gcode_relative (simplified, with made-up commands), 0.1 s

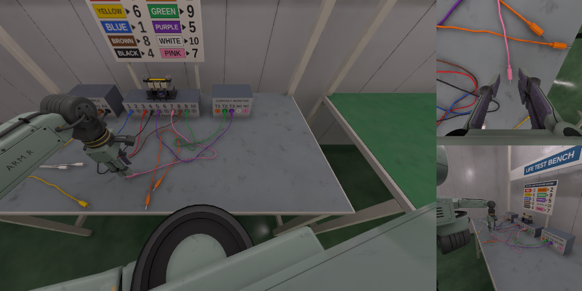R 577 208 71, 0 0 -100, -99 11 0, 36. Base. Head -18 52. Camera 228 -23 524, 59 -19 -79, -31 -95 0

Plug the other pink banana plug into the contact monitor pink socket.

G91 G1 X0.9 Y0.3 Z-0.3 A-0.1 B0.0 C0.8 S35.8
